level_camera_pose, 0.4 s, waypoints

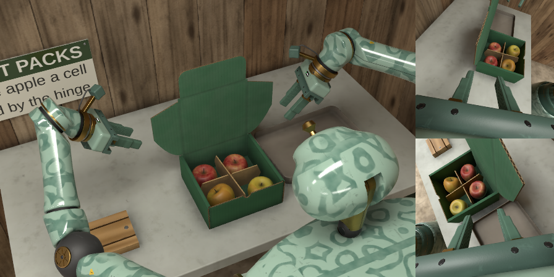R 169 869 1024, -58 81 -8, -9 4 100, 46. L -213 838 897, 67 64 38, 50 0 -87, 40. Base. Camera 1070, -3 69 73, 100 4 0
R542717506442581492491504600046 L447710474567564538550500413040 B500500500

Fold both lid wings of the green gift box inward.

R551710518427565479473500596042
